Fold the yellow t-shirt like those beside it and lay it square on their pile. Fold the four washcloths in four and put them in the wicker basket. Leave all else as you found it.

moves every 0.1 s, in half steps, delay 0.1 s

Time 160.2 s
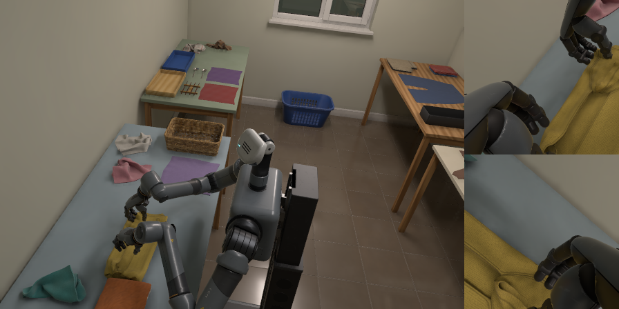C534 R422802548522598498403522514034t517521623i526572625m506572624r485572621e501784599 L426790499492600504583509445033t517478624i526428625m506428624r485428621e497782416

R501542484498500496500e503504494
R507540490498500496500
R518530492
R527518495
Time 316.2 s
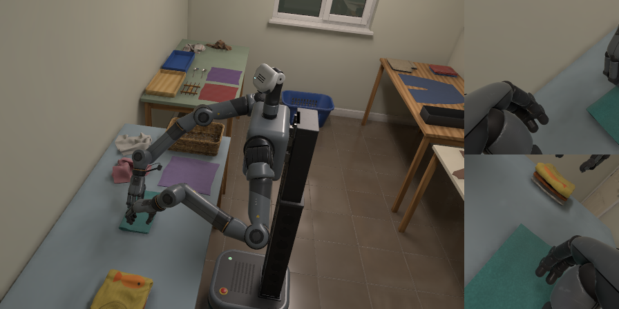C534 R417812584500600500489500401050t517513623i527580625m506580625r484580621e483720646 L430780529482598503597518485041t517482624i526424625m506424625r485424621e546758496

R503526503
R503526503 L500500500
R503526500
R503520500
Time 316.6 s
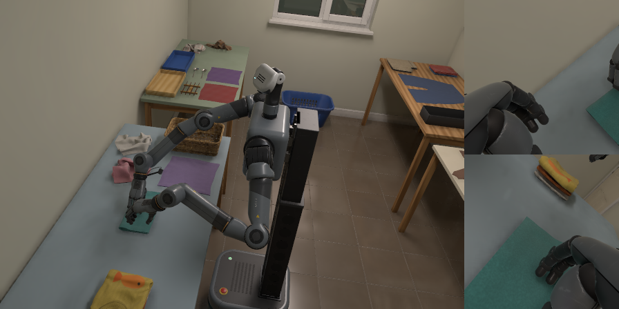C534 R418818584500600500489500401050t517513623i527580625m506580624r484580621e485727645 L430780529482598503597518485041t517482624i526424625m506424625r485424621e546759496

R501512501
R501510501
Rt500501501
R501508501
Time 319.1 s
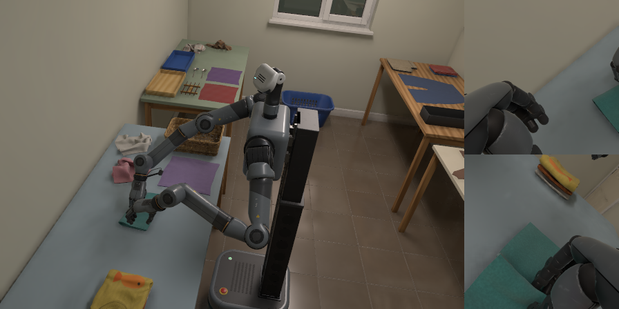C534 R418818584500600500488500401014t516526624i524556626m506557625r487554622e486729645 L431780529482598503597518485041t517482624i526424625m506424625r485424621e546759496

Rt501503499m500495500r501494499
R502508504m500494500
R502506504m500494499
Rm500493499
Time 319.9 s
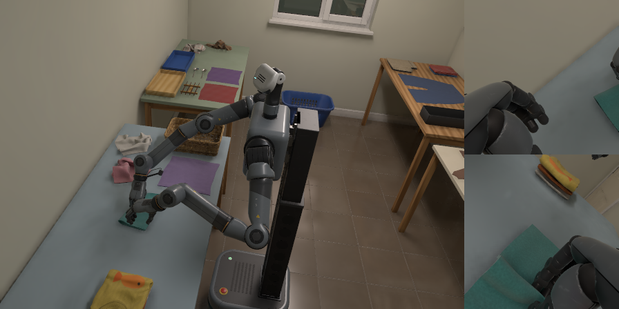C534 R418818584499600500488500401006t514529624i524551624m506551625r487548621e486729645 L430780529482598503597518485041t517482624i526424625m506424625r485424621e546759496

hold
Rt506532487m500490495
Rt506533487i499482492
L499500499
Rm500489495
R501506501500498500500
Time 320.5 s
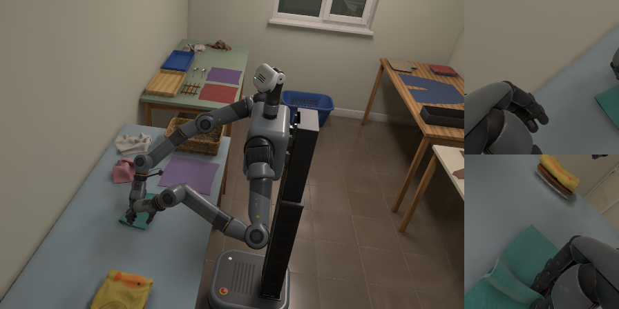C534 R418818584499600500488500401005t514530624i524550625m506552625r487548621e486729645 L430780529482598503597518485041t517482624i526424625m506424625r485424621e546758496

Ri499482492
Rt506534487
Rm500489495
Ri499482492
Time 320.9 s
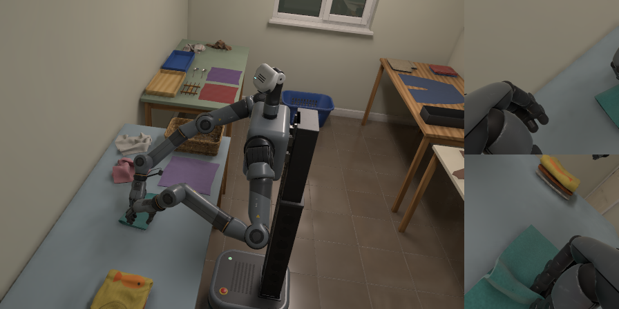C534 R418818584499600500489500401004t514530624i524550625m506552625r487548621e486729645 L430780529482598503597518485041t517482624i526424625m506424625r485424621e546758496

Rm500488494
Rt507535486i498481491
Rm500487494
R503508503t507536486
R503506503
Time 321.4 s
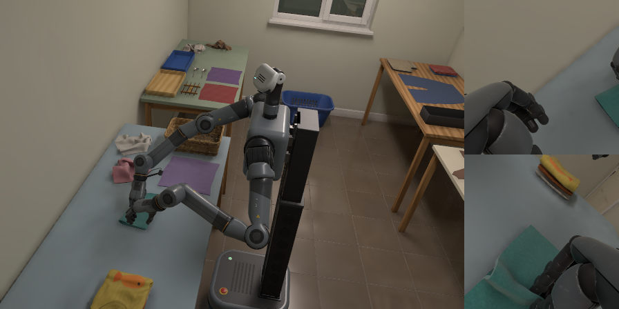C534 R418818584499600500489500401004t514529624i524549624m506551626r487548621e486729645 L430780529482598503597518485041t517482624i526424625m506424625r485424621e546758496

hold
hold
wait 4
R503496503
R503484503
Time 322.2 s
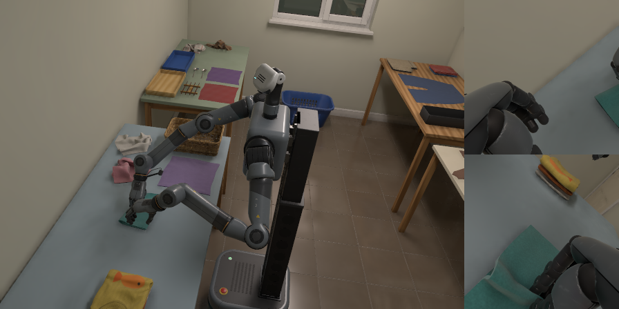C534 R418818584499600500489500401004t513530624i524549624m506551626r487548621e485727646 L430780528482598503597518485041t517482624i526424625m506424625r485424621e546758496

R501470501499500499500e485464524
R501458501e484460526
R500452500e486462523
R500450500e491462521
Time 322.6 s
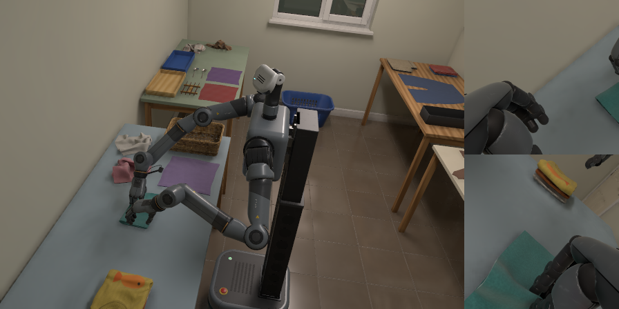C534 R418811584500600500489500401004t513530624i524549624m506551626r487548621e482719651 L430780529482598503597518485041t517482624i526424625m506424625r485424621e545759495

R501452499500500497500e495468520
R501454499e495468514
R501464501e495476511
R501472501e497482511
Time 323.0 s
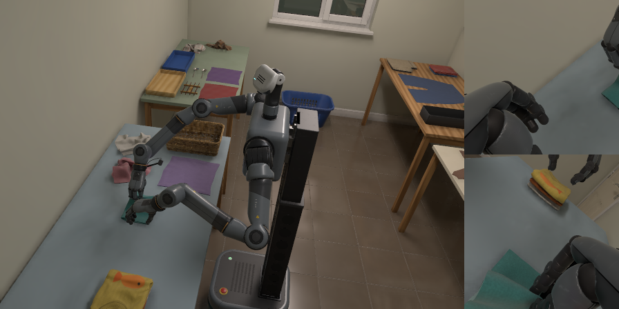C534 R418801584500600500489500401004t513530624i524549624m506551626r487548621e481712655 L430780529482598503597518485041t517482624i526424625m506424625r485424621e545759495

R501484499
R500494500
hold
R500500503
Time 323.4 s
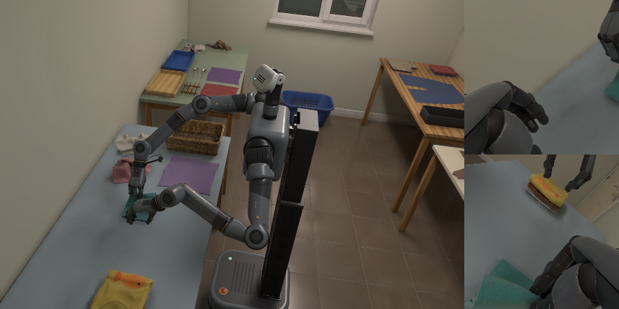C534 R419798584501600500489500401004t513530624i524549624m506551626r487548621e481710655 L430780529482598503597518485041t517482624i526424625m506424625r485424621e545759495

hold
R500496500 L501500501
R500480500
R500460500e499478516
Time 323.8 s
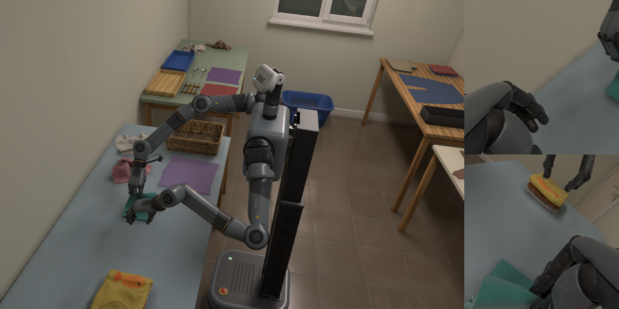C534 R418797584501600500489500401004t513530624i524549624m506551626r487548621e481709656 L430780529482598503597518485041t517482624i526424625m506424625r485424621e545759495

R500444503500502500500
R502436507500504500500
R503430508500506500500
R503432511500508500500
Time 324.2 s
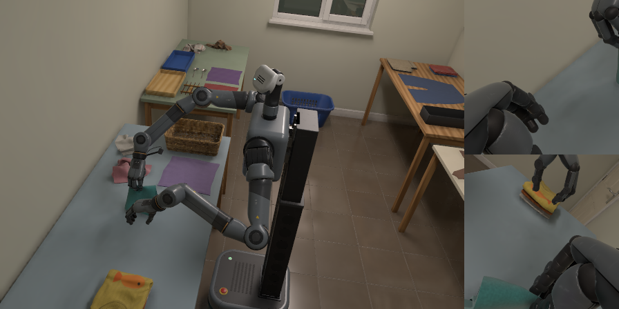C534 R419784586500600500486500401004t513530624i524549624m506551626r487548621e481699661 L430780529482598503597518485041t517482624i526424625m506424625r485424621e545759495

R503436523500514500500
R505440535499520499500
R507446551499522499500
R509452563500522500500
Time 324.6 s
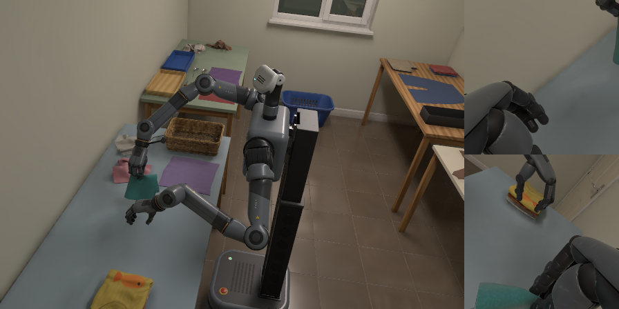C534 R419771593500600500473500404004t512530624i524549624m506551626r487548621e484686669 L430780528482598503597518485041t517482624i526424625m506424625r485424621e545759495

R509458569500522500500t508536486
R509466569500520500500
R509476561500516497500
R507484551500512497500
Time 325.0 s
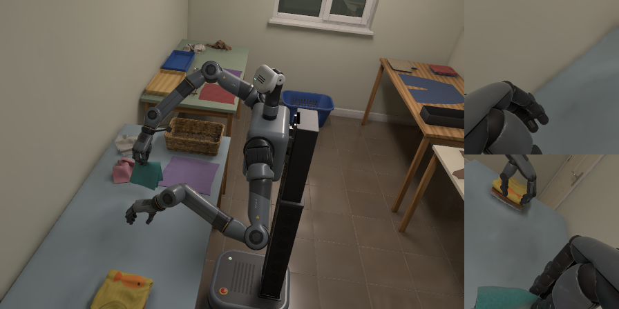C534 R421763607500600499458499409003t512530624i524549624m506552626r487548621e490676680 L430780529482598503597518485041t517482624i526424625m506424625r485424621e545759495

R504492528
R500496508
hold
hold
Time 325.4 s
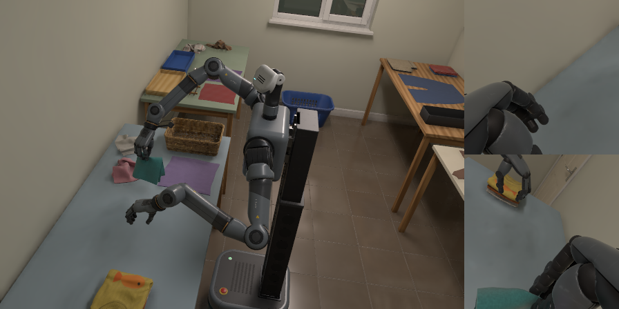C534 R422762611500600499456500410003t512530624i524549624m506552627r487548621e492674683 L430780529482598503597518485041t517482624i526424625m506424625r485424621e545759495

hold
hold
R500500503
hold
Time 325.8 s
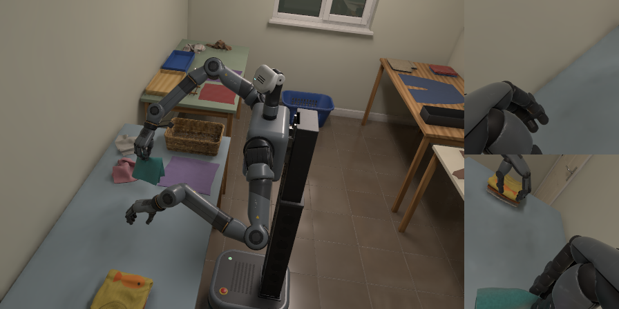C534 R422762611500600500456500410003t512530624i524549624m506552627r487548621e492674682 L430780529482598503597518485041t517482624i526424625m506424625r485424621e545759495

hold
hold
hold
hold
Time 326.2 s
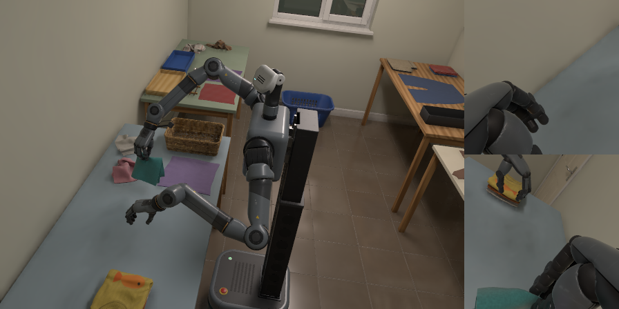C534 R422762611500600500456500410003t512530624i524549624m506552627r487548621e492675683 L430780529482598503597518485041t517482624i526424625m506424625r485424621e545759495

hold
hold
hold
hold
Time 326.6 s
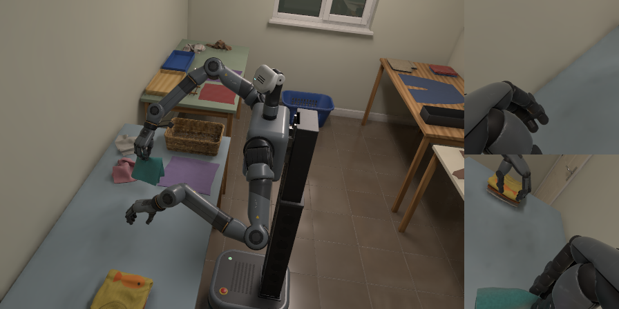C534 R422762611500600500456500410003t512530624i524549624m506552627r487548621e492675683 L430780529482598503597518485041t517482624i526424625m506424625r485424621e545759495

hold
R502496513501504501500
R501492528500510503500
R500490538499512501500
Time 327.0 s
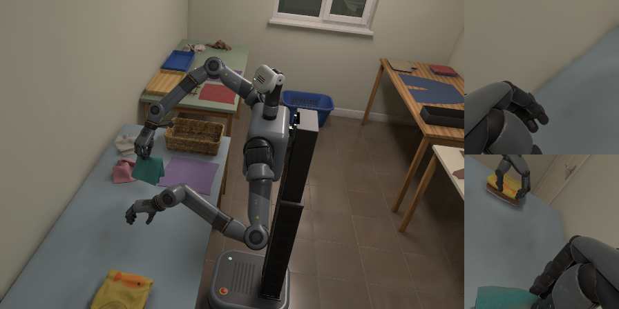C534 R421762614499600500453500412003t512530624i524549624m506552627r487548621e493673684 L430780528482598503597518485041t517482624i526424625m506424625r485424621e545759495

R501490542497512500500
R501488545499512501500
R501488548499514501500
R500486552500516500500 L500500500
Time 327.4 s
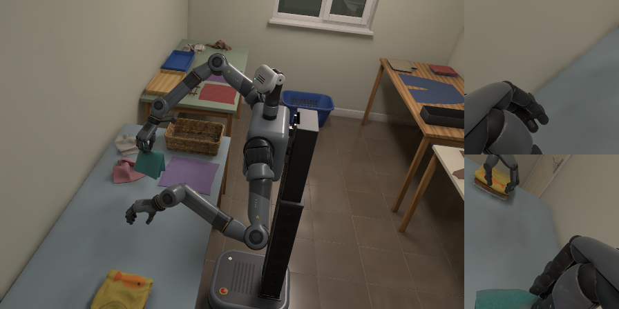C534 R422759623498600498445498417003t511531624i524548624m506552627r487548621e498671691 L430780529482598503597518485041t517482624i526424625m506424625r485424621e545759495

R499486557500516500500
R497486561499518501500
R498488564499520501500
R498488567499520501500
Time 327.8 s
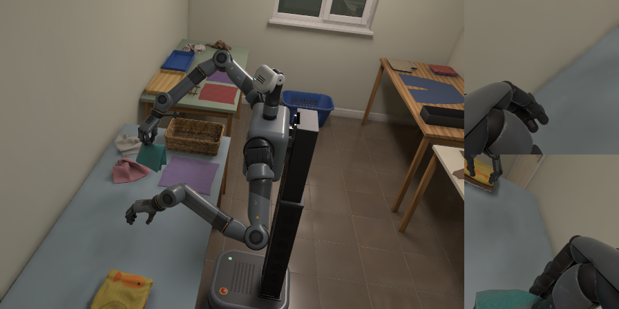C534 R421757636497600498434497425003t511531624i524548624m506552627r487548621e504668697 L430780529482598503597518485041t517482624i526424625m506424625r485424621e545759495

R498486569499520501500
R498488572499520501500e532502539
R496490574497522503500e534510543
R495494578497524503500e534512540
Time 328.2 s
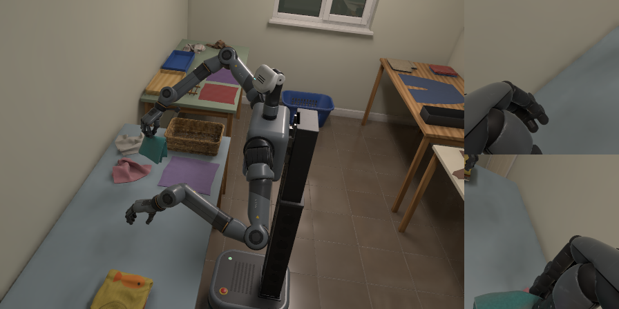C534 R420754651495600497423494436003t510531624i524548624m506552627r487548621e511668705 L430780529482598503597518485041t517482624i526424625m506424625r485424621e545759495

R495498581499524501500e532514536
R492496581499522501500e532518536
R492498581499522504500e532522536
R491500585497522506500e532522533
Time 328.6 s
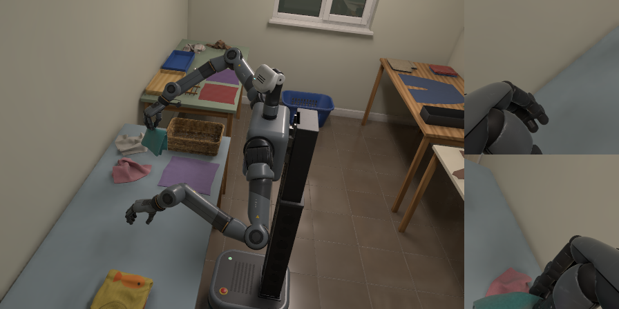C534 R418754669492600496414491450003t509531624i524548624m506552627r487549621e518672713 L430780529482598503597518485041t517482624i526424625m506424625r485424621e545759495

R488500588497522506500e529520527
R487500589500524506500
R485498588500524506500
R485498588499524507500
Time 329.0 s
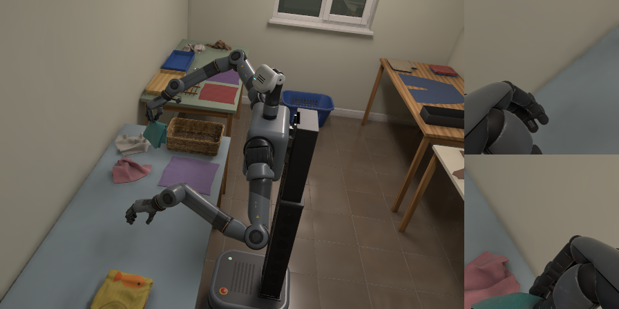C534 R415753688487599497407487466002t509531624i524547624m506553627r487549621e523675717 L430780529482598503597518485041t517482624i526424625m506424625r485424621e545759495

R487500589497524506500
R487500592497524506500
R490500589499524507500
R494500588499524507500
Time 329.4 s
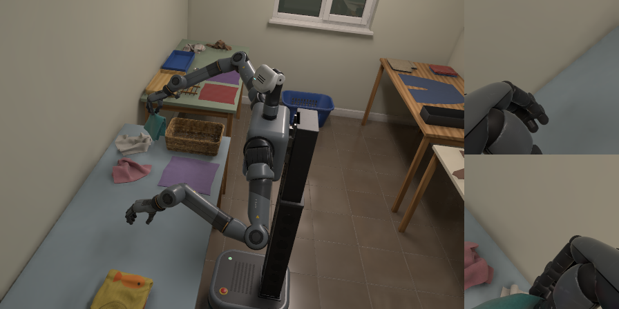C534 R412753707482598498403482483002t508531623i523547624m506553627r487549621e526679720 L430780529482598503597518485041t517482624i526424625m506424625r485424621e545759495

R497500588499524507500
R501506592500522508500t512535486
R504512595502518510500
R507524597502518510500
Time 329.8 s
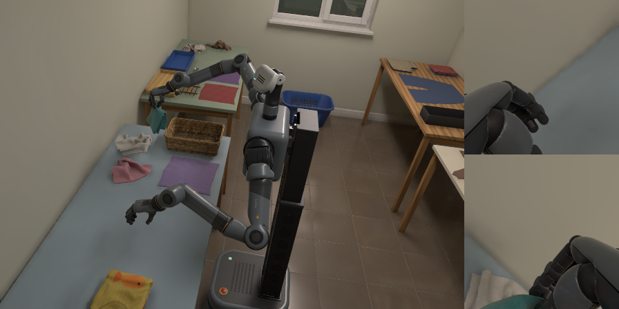C534 R412755726476597500403476498002t508531623i523547624m506553627r487549621e529683723 L430780529482598503597518485041t517482624i526424625m506424625r485424621e545759495

R507532592500518511500
R508538571500516511500
R510542545502512510500
R519548521503508508500
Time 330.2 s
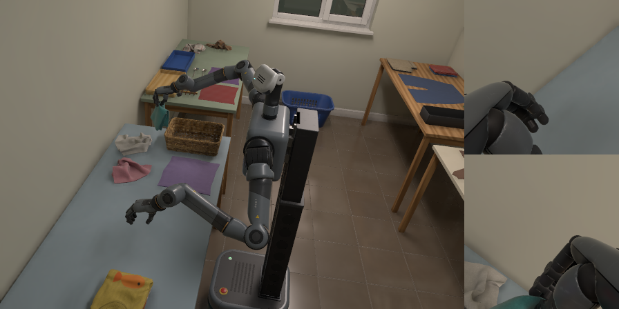C534 R413763742469595503405469509002t507532623i523547624m506553627r487550622e533694727 L430780529482598503597518485041t517482624i526424625m506424625r485424621e545759495

R531554508502504507500
R540554502502500507500
R542552499502500507500
R545550496500500506500
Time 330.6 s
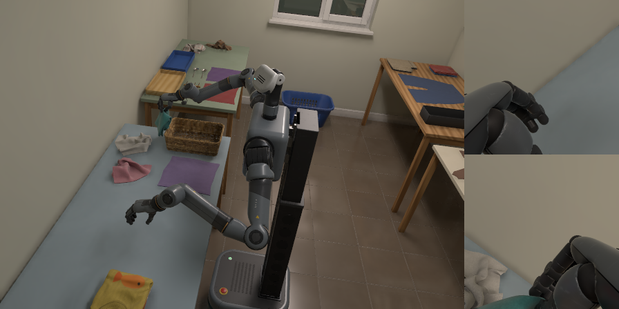C534 R420774743465593505407464510002t507532623i523547624m506553627r487550622e542706731 L430780529482598503597518485041t517482624i526424625m506424625r485424621e545759495

R548548493
R551546493500500503500
R551542493
R554540493
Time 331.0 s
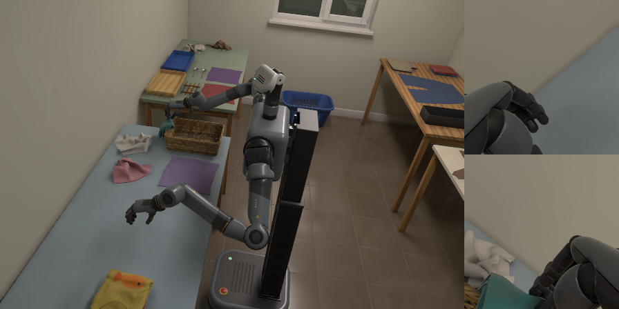C534 R431784742463593505408462510002t507532623i523547624m506553627r487550622e554717731 L430780529482598503597518485041t517482624i526424625m506424625r485424621e545759495

R551538493
R546538492
R542536493
R538534495
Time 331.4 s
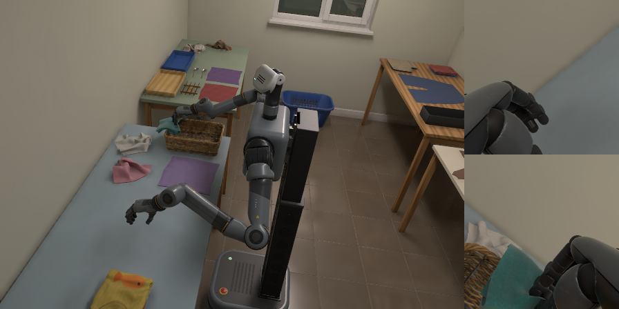C534 R441792740462593505408462510002t507532623i523547624m506553627r487550622e563724730 L430780529482598503597518485041t517482624i526424625m506424625r485424621e545759495

R535532495
R531530496
R528526496
R523522497
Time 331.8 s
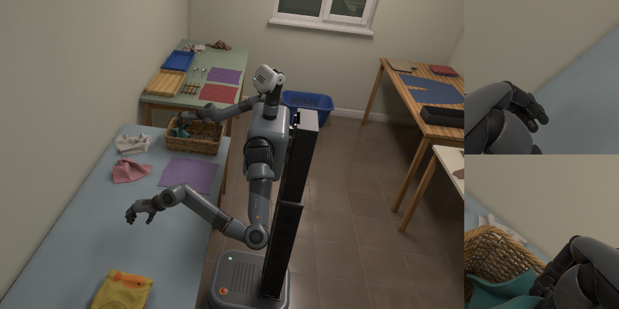C534 R448798740462593505408462511002t507532623i523547624m506553627r487550622e570730728 L430780529482598503597518485041t517482624i526424625m506424625r485424621e545759495

R513512495
R504504498
hold
hold
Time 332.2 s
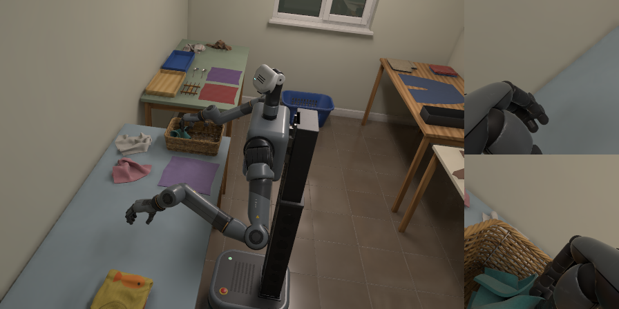C534 R450800739462592505408462510002t507532623i523547624m506553627r487550622e572732727 L430780529482598503597518485041t517482624i526424625m506424625r485424621e545759495

L501500499
hold
L500500500
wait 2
R507504498
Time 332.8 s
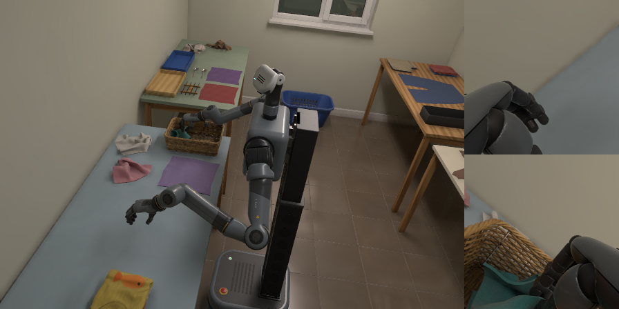C534 R450800739462593504408462511002t507532623i523547624m506553627r487550622e572732727 L430780529482598503597518485041t517482624i526424625m506424625r485424621e545759495

R516510498
R523516497
R525520496500498500500
R528524496
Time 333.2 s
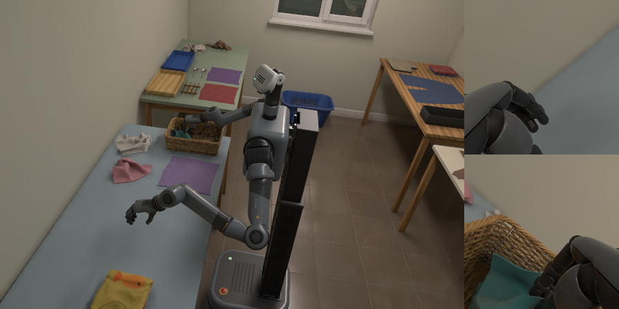C534 R454803739462593504408462510002t507532623i523547624m506553627r487550622e575735725 L430780529482598503597518485041t517482624i526424625m506424625r485424621e545759495

R531526496499500499500
R530524495
R527524495
R524520495
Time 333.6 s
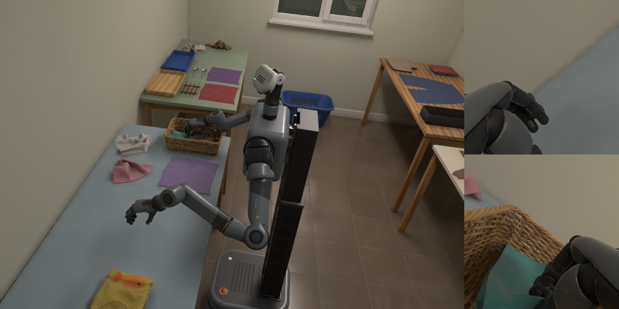C534 R460808738463593504408463510002t507532623i523547624m506553627r487550622e581739722 L430780529482598503597518485041t517482624i526424625m506424625r485424621e545759495

R520516497
R510508498
hold
hold
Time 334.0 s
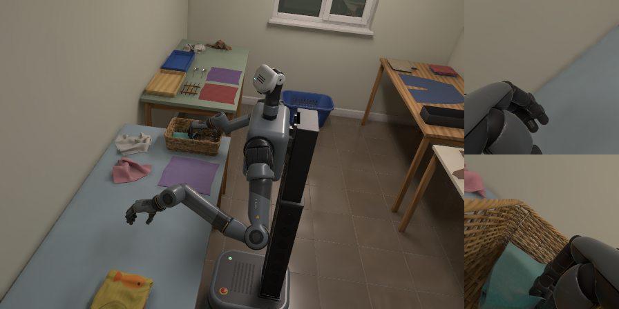C534 R463810737463593504408463510002t507532623i523547624m506553627r487550622e583741720 L430780529482598503597518485041t517482624i526424625m506424625r485424621e545759495

hold
R500500500
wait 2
Rt512531489i499487494m500488493r500500499
Rt510516495i500502499m500500496r499508500
R501500499t509495500i502520502m500515498r498517501
Rt509485501i503527501m500520498r498520500
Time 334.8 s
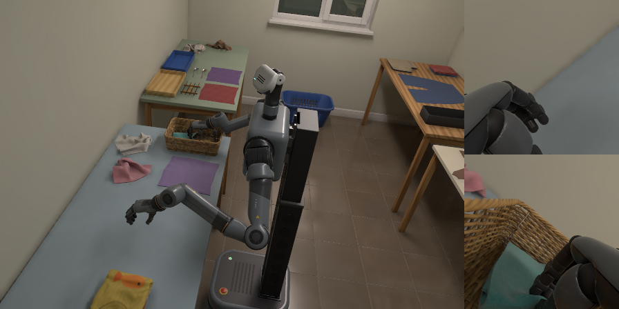C534 R463810737463593504408463510007t511533623i524554625m506559626r486558622e583741720 L430780529482598503597518485041t517482624i526424625m506424625r485424621e545759495

Rt507482501i502524500m500518499r499514499
Ri501513499r499509499
Rt501496500i500504500m500503500r499506500
Rt499500500i500499500
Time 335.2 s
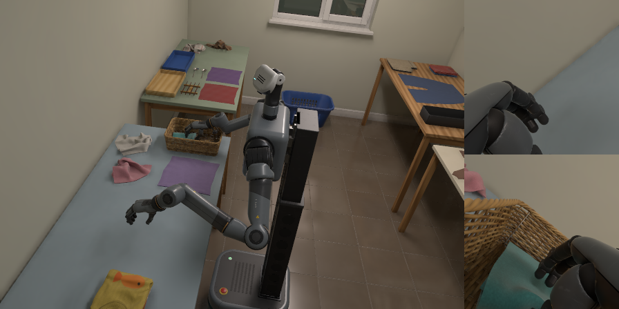C534 R463810737463593504408463510044t518516624i526577625m506576625r485574621e583741720 L430780529482598503597518485041t517482624i526424625m506424625r485424621e545759495

Ri500499500
hold
Rt500501500
R503498500
R507498498
R507496498
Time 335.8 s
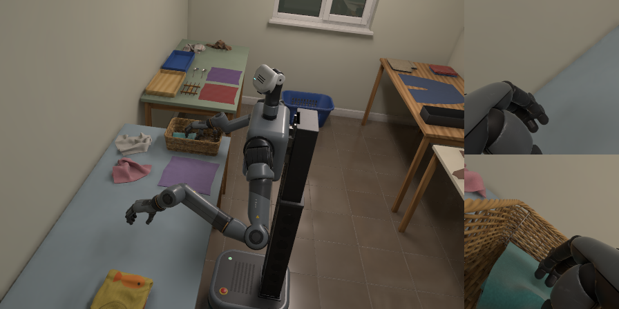C534 R464810737463593504408463510042t517518624i526576625m506576625r485576621e584741720 L430780529482598503597518485041t517482624i526424625m506424625r485424621e545759495

R507494498
R507490498
R507488498
R506482500
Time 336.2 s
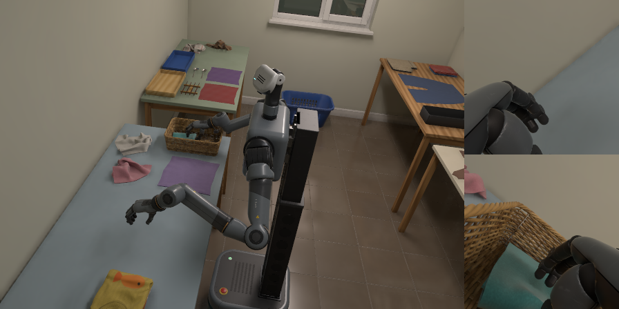C534 R465808737463593504408463510042t517518624i526576625m506576625r485576621e585739720 L430780529482598503597518485041t517482624i526424625m506424625r485424621e545759495

R506474500
R507466498
R507454498500500497500
R506442500500500489500
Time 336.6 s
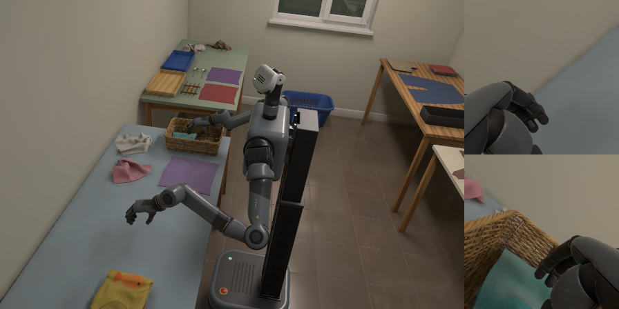C534 R467801737463593504408463510042t517518624i526576625m506576625r485576621e587731723 L430780529482598503597518485041t517482624i526424625m506424625r485424621e545759495

R506438497500500483500
R506444497500502483500
R506452497498504484500
R504454496497506486500
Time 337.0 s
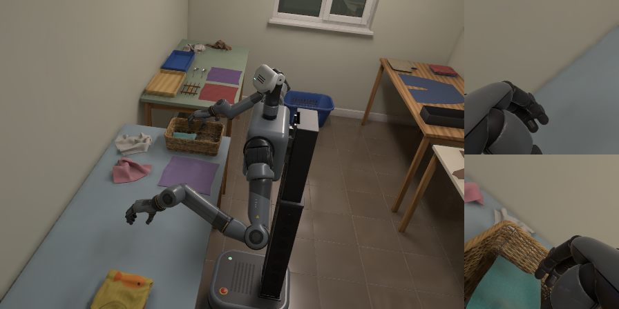C534 R469789737475597504404475512042t517518624i526576625m506576625r485576621e581705728 L430780529482598503597518485041t517482624i526424625m506424625r485424621e545759495

R498458493497506489500e474428498
R501474493497504489500e493462496
R506482497500504489500e510488495
R511484497500506489500e520506497
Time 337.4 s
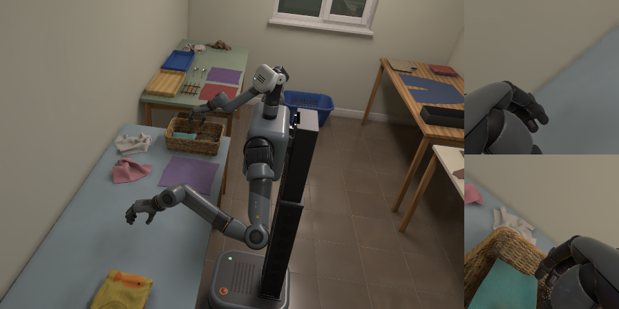C534 R469782736483598503403482516042t517518624i526576625m506576625r485576621e579695727 L430780529482598503597518485041t517482624i526424625m506424625r485424621e545759495

R513484495500504489500e520508497
R511482494498504490500e511500497
R510480493498506487500e508496497 L500500500
R510474490497508483500e507500498
